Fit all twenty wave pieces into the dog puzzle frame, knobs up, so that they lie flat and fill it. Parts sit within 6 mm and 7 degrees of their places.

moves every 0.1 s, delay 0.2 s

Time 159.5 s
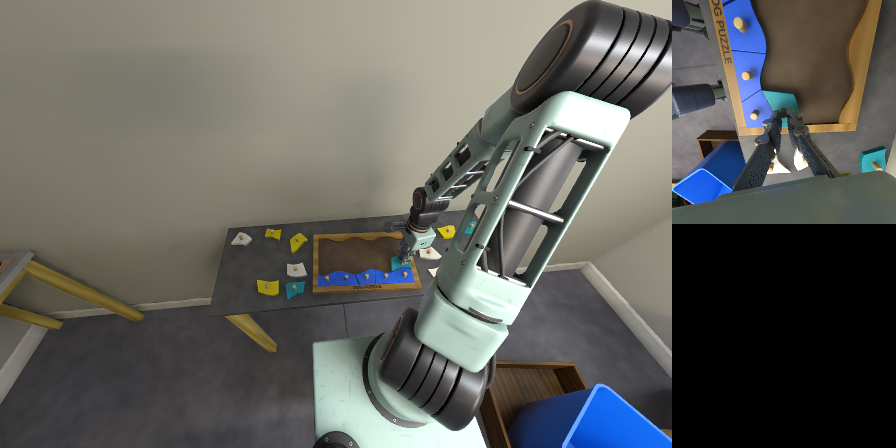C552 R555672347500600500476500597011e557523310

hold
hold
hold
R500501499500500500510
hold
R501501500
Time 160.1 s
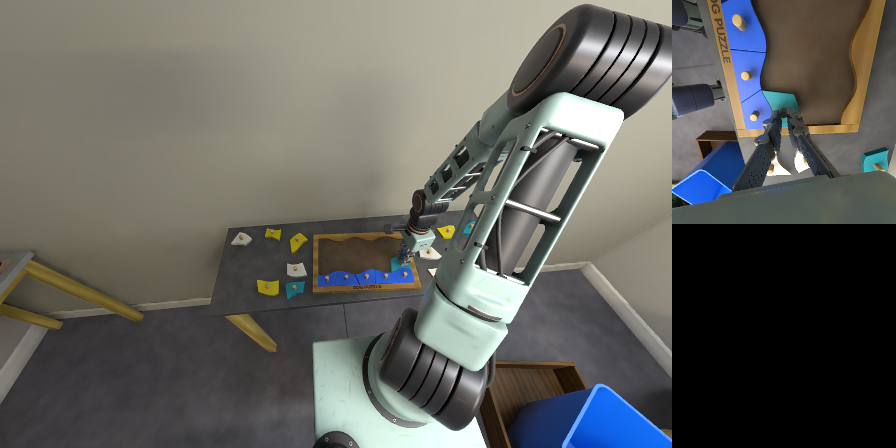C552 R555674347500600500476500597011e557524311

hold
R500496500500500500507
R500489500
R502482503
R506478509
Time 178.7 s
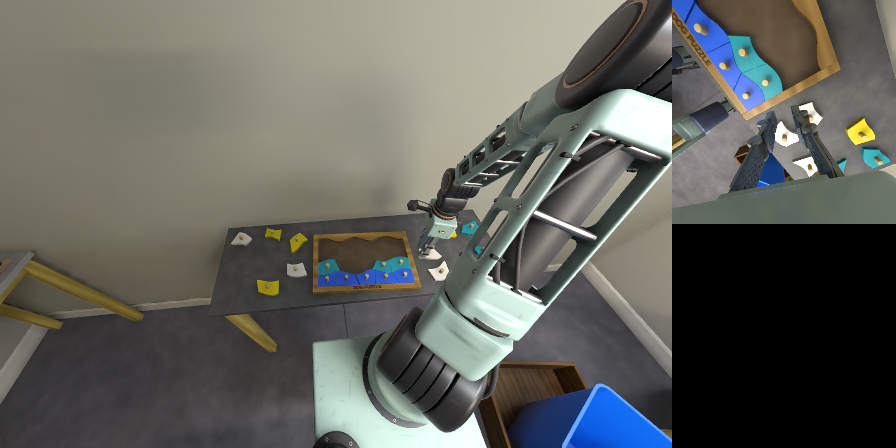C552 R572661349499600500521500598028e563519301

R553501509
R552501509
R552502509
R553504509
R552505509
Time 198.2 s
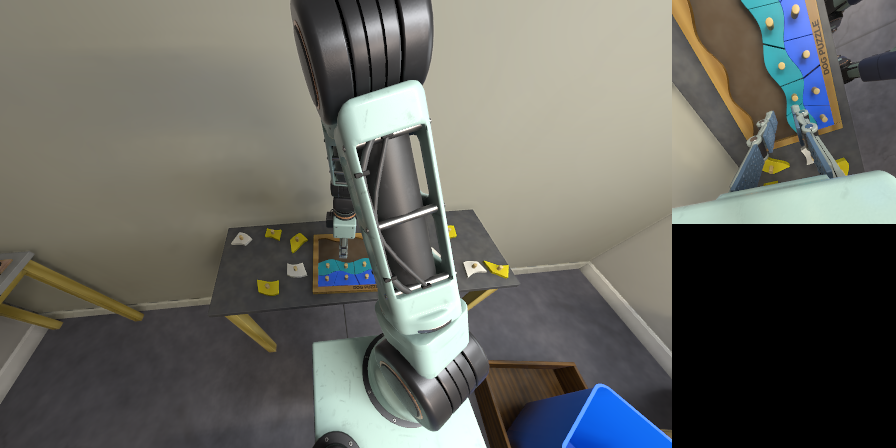C552 R500661350500600500494500400028e500517303

R449498514500499500500
R448499514500498500500
R449500513500498501500
R448500513500498501500
R449500514
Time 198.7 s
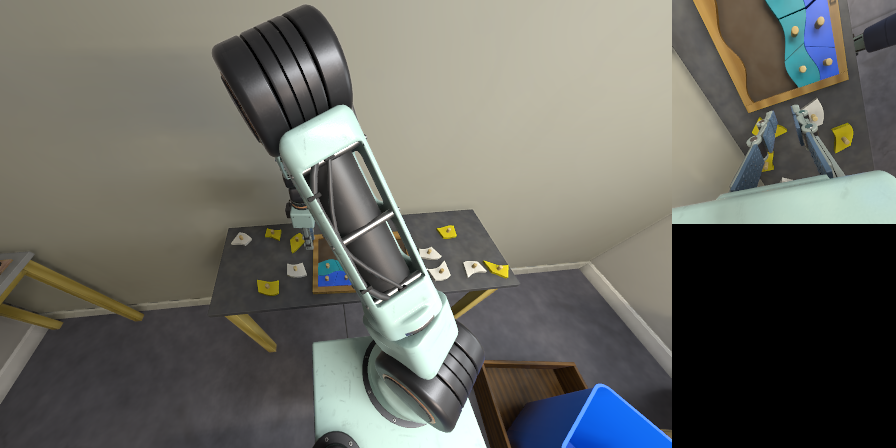C552 R475660357501600500497500400028e485524302

R449501514501498501500
R449502514501498501500
R448503514
R448504514500498501500
R448505514
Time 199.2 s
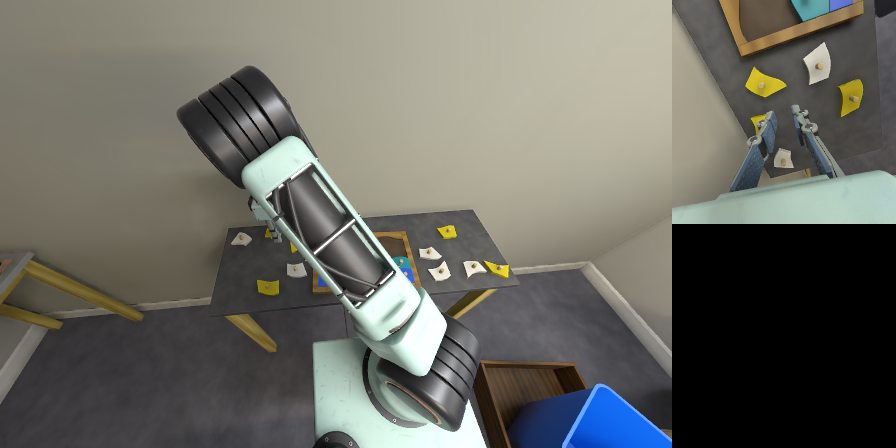C552 R444660365501600500501500400028e472535304

R449506514501498501500
R451508513
R454511513501499501500
R464513511500499501500
R478513507500499501500
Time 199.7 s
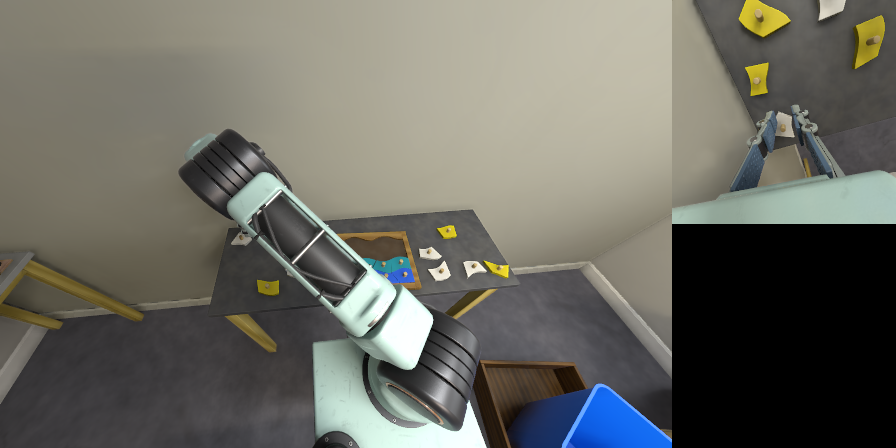C552 R416663372501600500504500400028e461554308

R489510504
R495507502
R499504501501499501500
hold
hold
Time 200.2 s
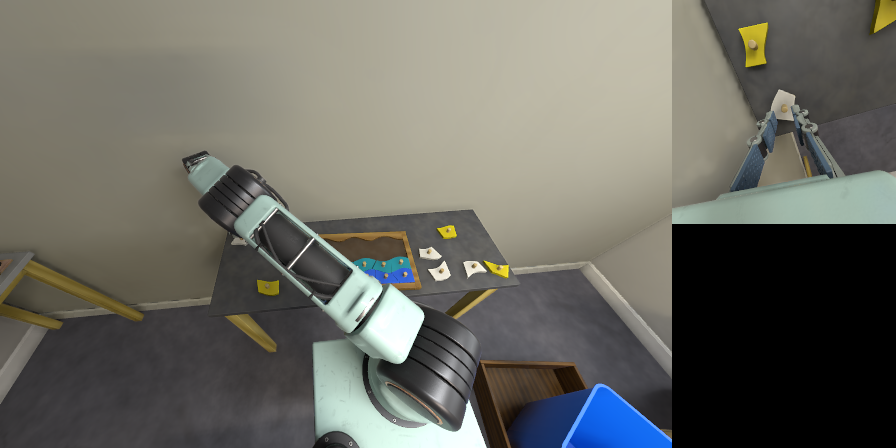C552 R405669376501600499505499400028e458570313

hold
hold
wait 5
R500504500
R499509500
R498513499
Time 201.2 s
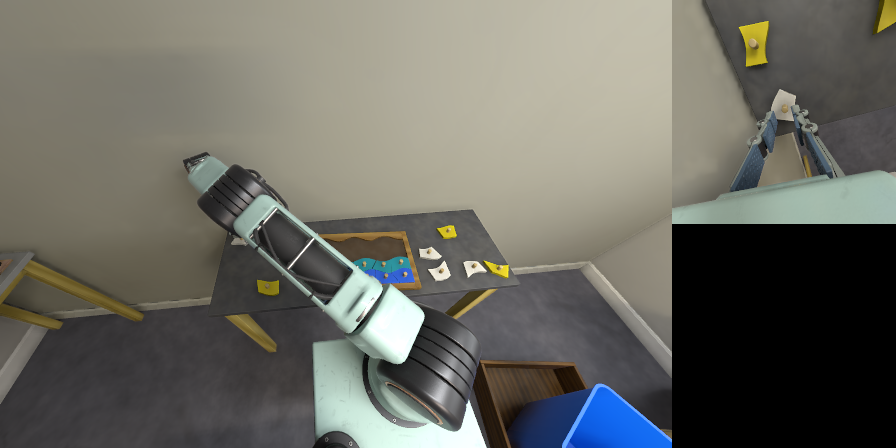C552 R405669376500600500506500400028e458569312

R498515499500500500493
R499512500
R500508500
R500504500
hold
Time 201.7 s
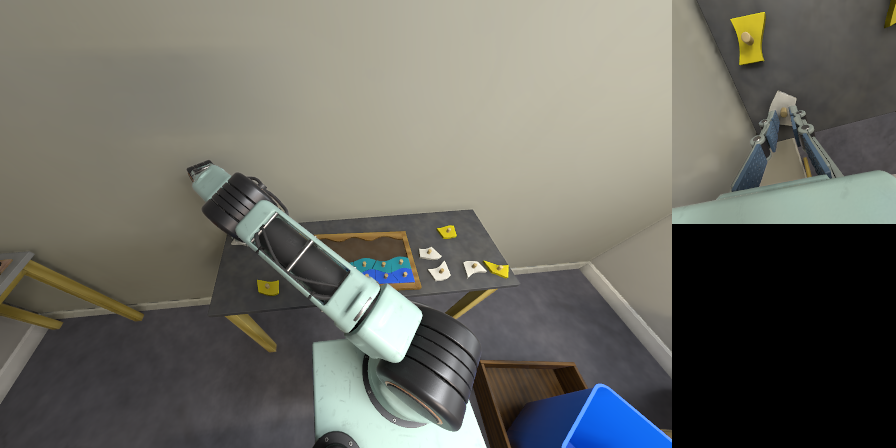C552 R405676375501600500506500400021e457573313

R500500500
R500499500500500500485
hold
hold
hold
hold
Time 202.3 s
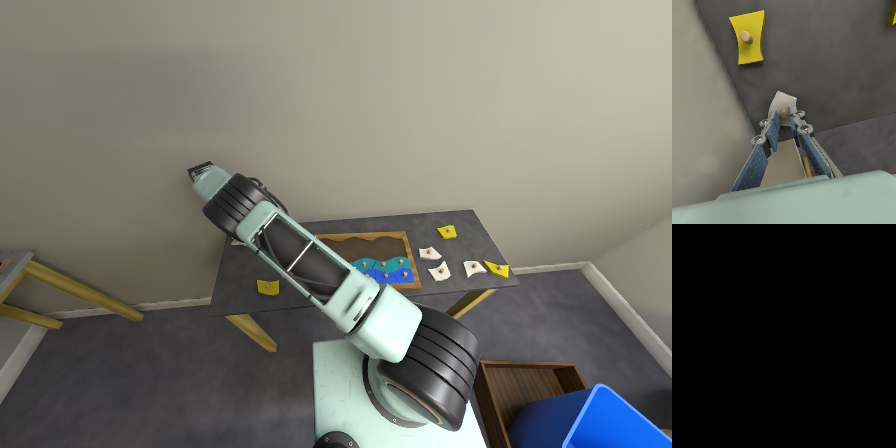C552 R404676375500600500506500400015e457574313

hold
hold
hold
R500492500
R501483500
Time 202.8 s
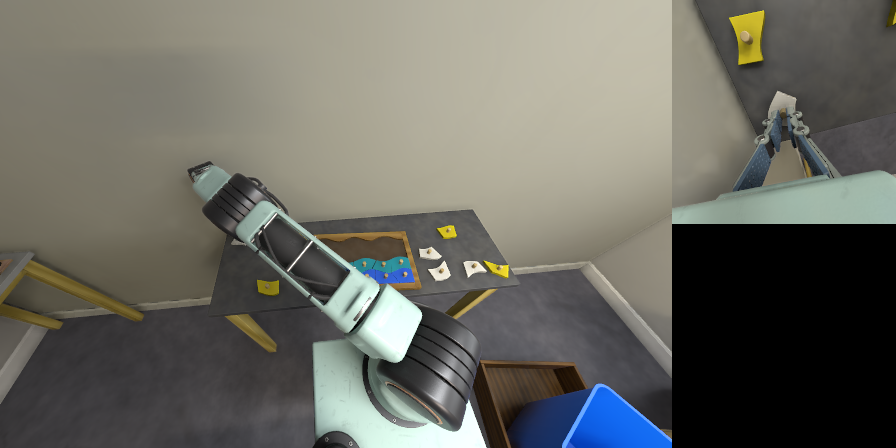C552 R404676375500600500506500400011e457574313

R509473498
R520470495
R533471492499498500500
R545478489499495500500
R551486488500494499500
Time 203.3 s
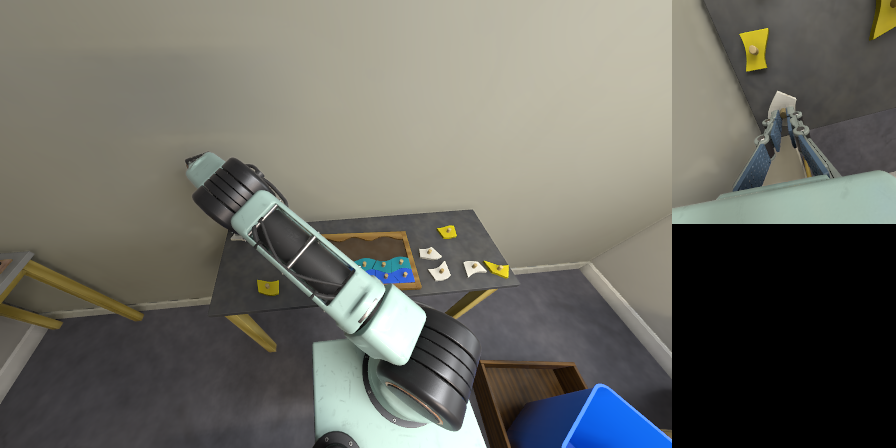C552 R409666374500600500506500400011e459562311

R554490487500493499500
R553495487499492499500
R554497488499491499500
R553499488499491499500
R553500487499492499500
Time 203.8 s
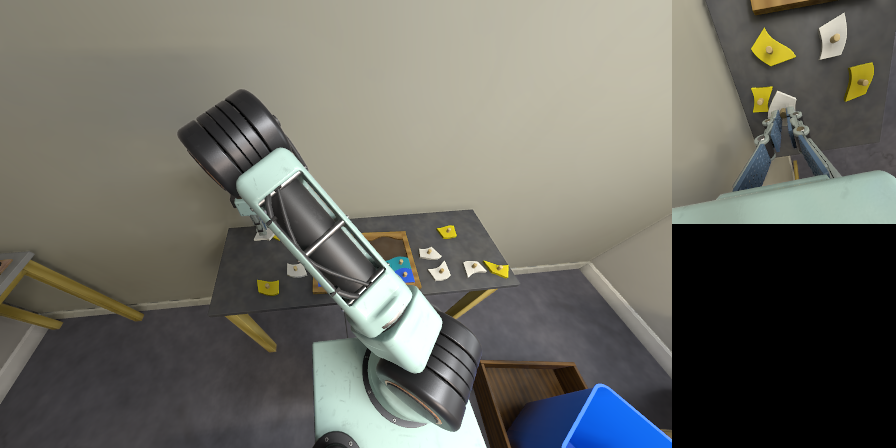C552 R433659369499600501516501401011e471538305

R554501487499492499500
R553502488500492499500
R553504488500492499500
R553507488499493500500
R547511489499495500500
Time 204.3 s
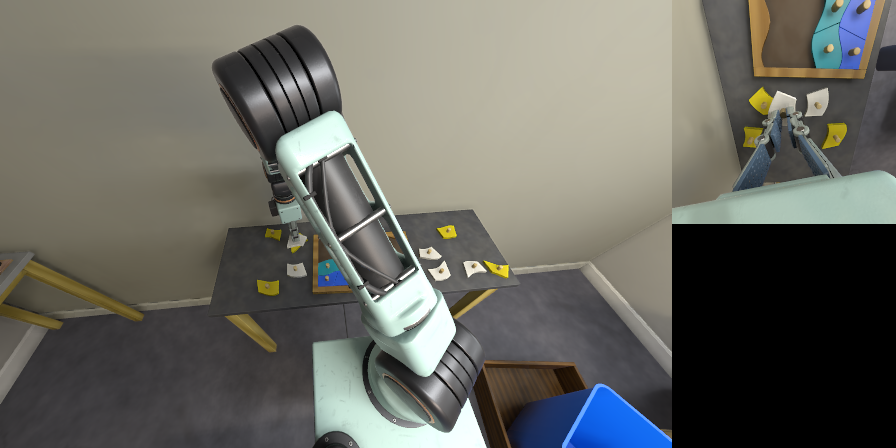C552 R462659362500600500531500405011e485525305

R539515491500496499500
R525518494500498499500
R510517498
R503512499
R500506499
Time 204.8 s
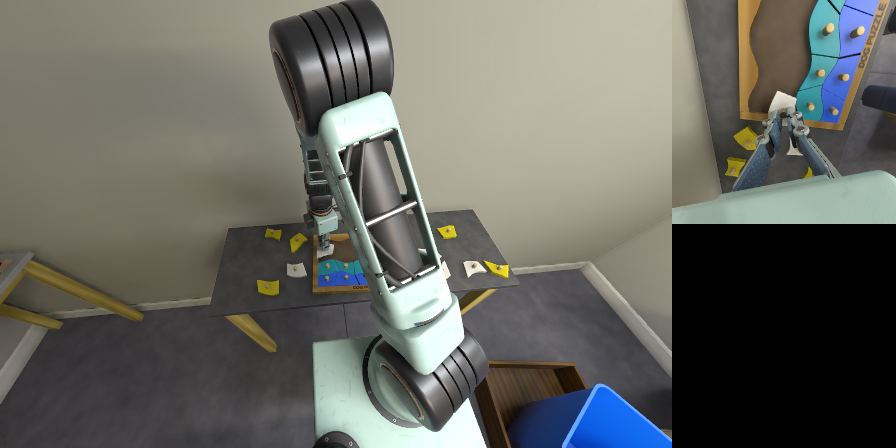C552 R487666356500600500541500409011e496522309

hold
hold
R500500501
hold
hold
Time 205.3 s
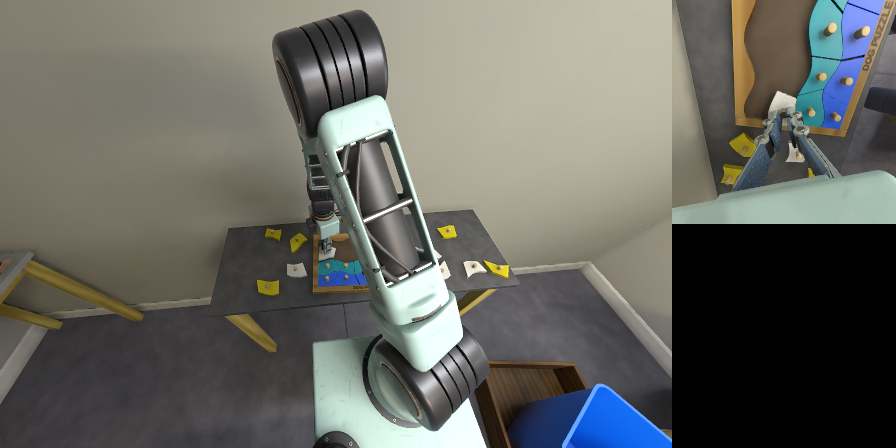C552 R488669356500600500541500409011e495524311

hold
R499501500
R499503500
R499505500
R500506500
R500506499
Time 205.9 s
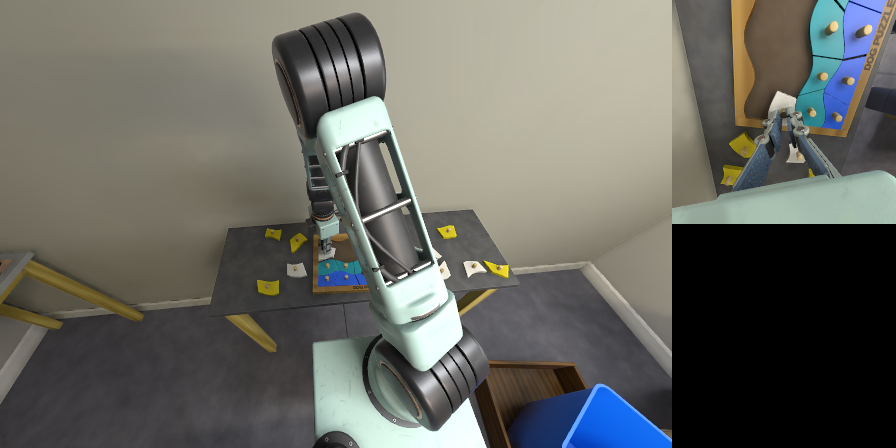C552 R488670356500600500541500409011e495525311

R499506498
R499505498
R499504499
hold
hold
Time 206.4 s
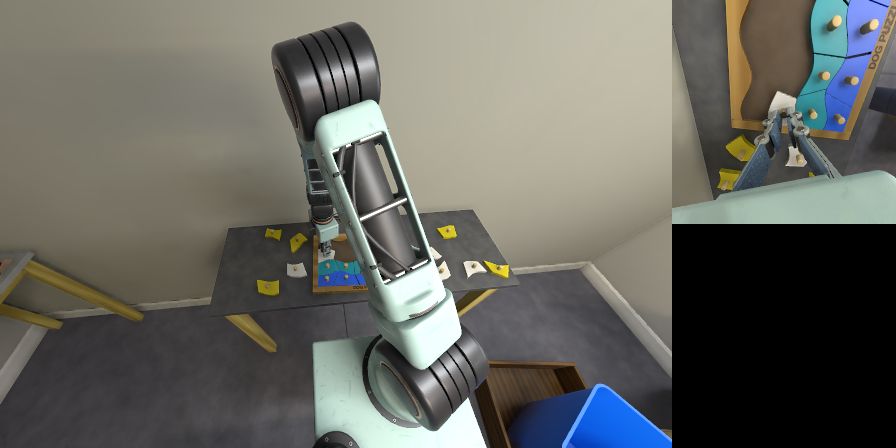C552 R488673355500600500541500409011e494527313

hold
R500501500500500500510
hold
hold
hold
R500496500500500500507
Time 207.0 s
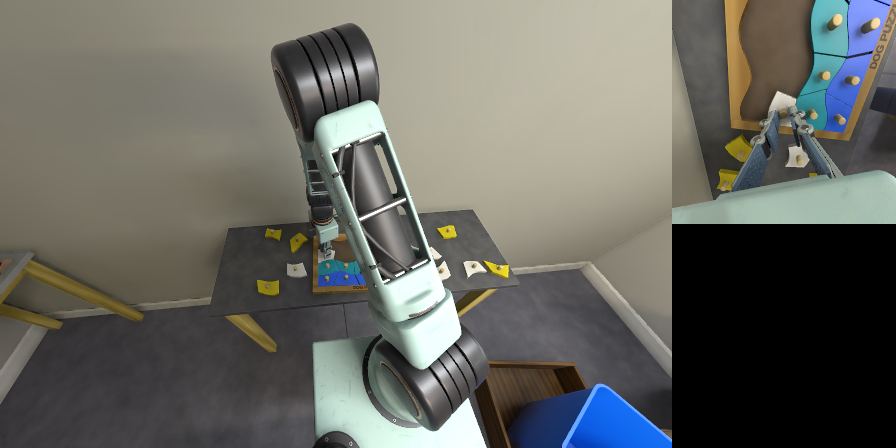C552 R487674355500600500541500409021e494527313

R500488500
R505481499
R514478498
R528480496
R542485494
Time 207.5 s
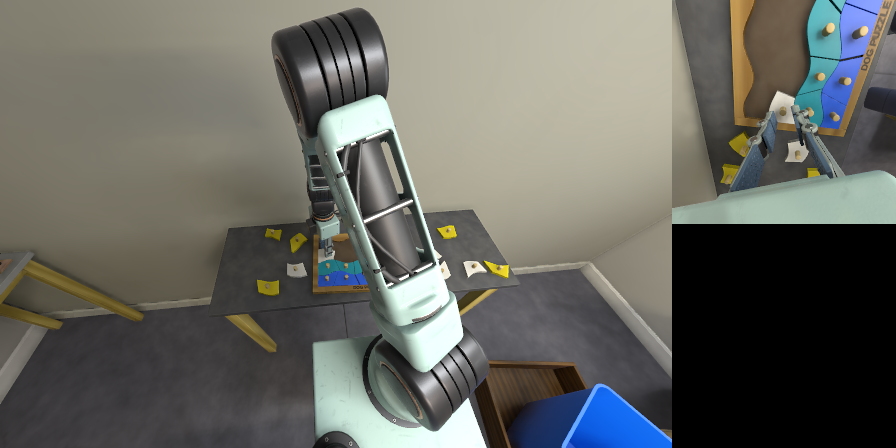C552 R489668355500600500541500409028e495524310

R551489493
R555493492
R555495492499500500500
R554497491
R555498491
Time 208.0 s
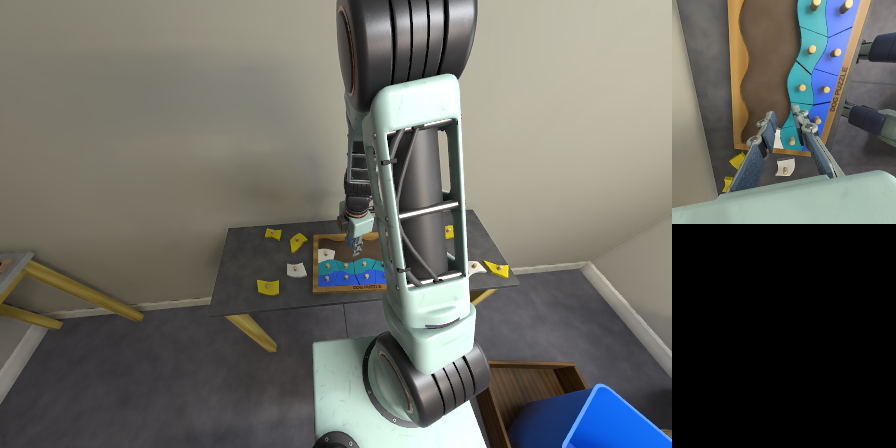C552 R511662352500600501541501409028e509516306

R555499491
R554500493
R555501492
R555501492
R554502492
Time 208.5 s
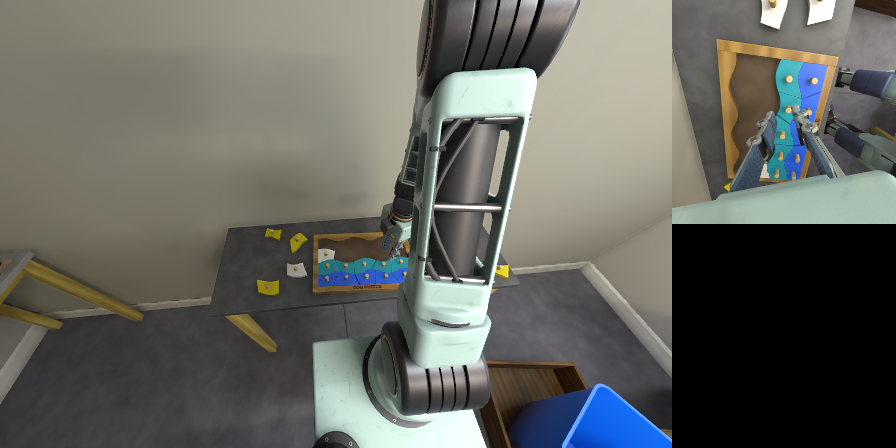C552 R544661346499600500541500409028e526514307

R554503492
R553505492
R552507492
R549510493
R539513494
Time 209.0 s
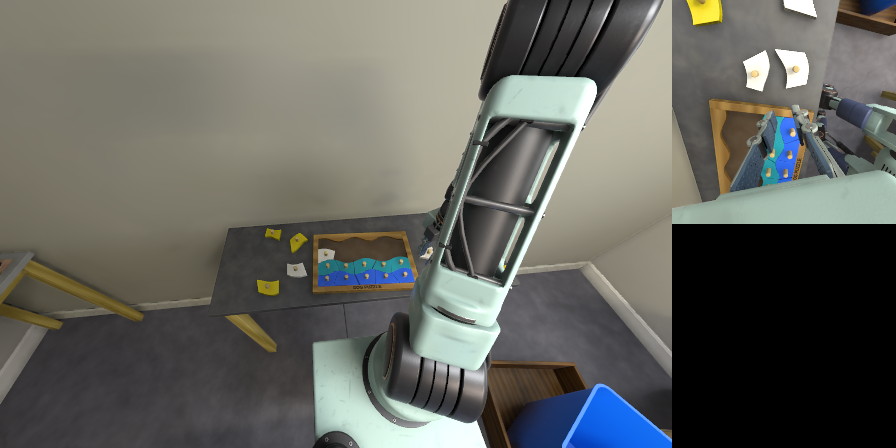C552 R574662342500600500541500409028e543516308

R525514496
R513511499
R504507500
R500504500
hold
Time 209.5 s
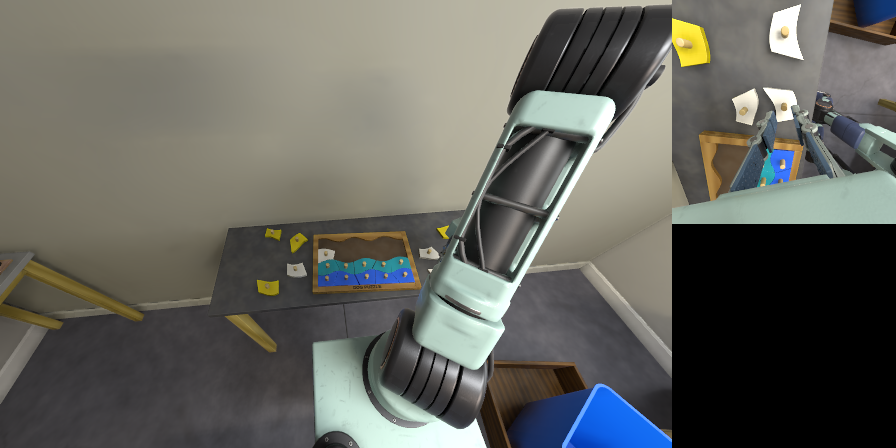C552 R589669339500600500541500409028e555522311

hold
hold
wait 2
R500504500
R499509500
R499513500
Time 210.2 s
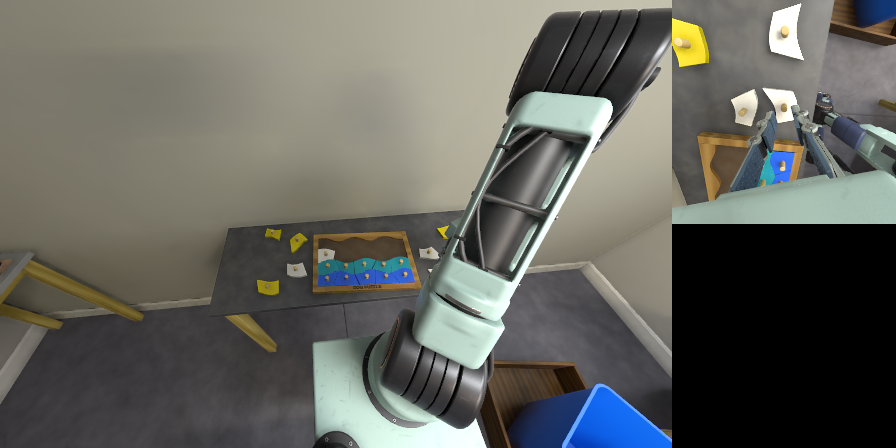C552 R589669339500600500541500409028e556523311

R500514499500500500493
R500512499
R500509500
hold
R500501500
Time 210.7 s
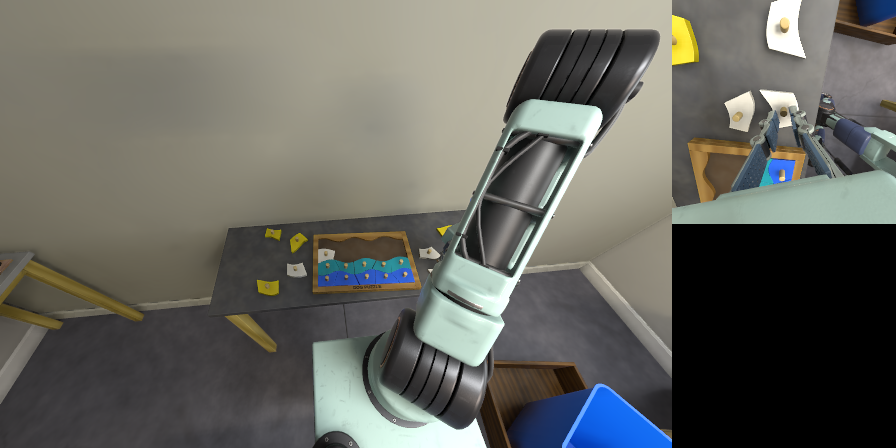C552 R588676339500600499541499409021e559527314

R500500499500500500485
hold
R500500500
hold
hold
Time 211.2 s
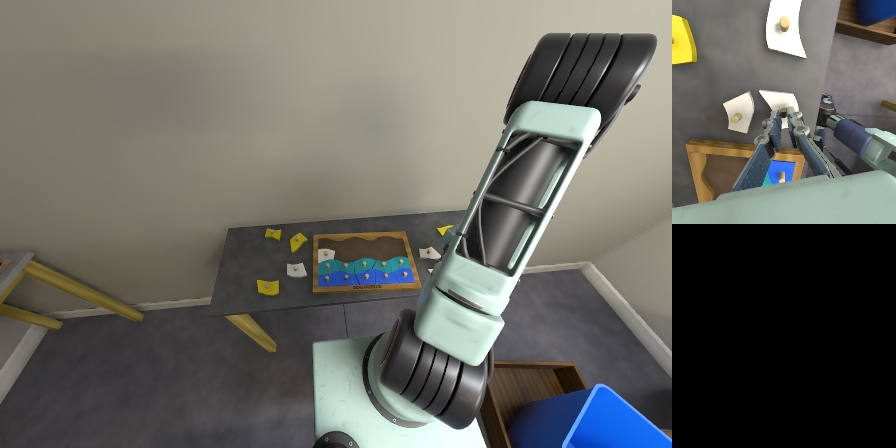C552 R589677339500600500541499409011e559528315

hold
hold
hold
R500492500
R499484500
R497478501
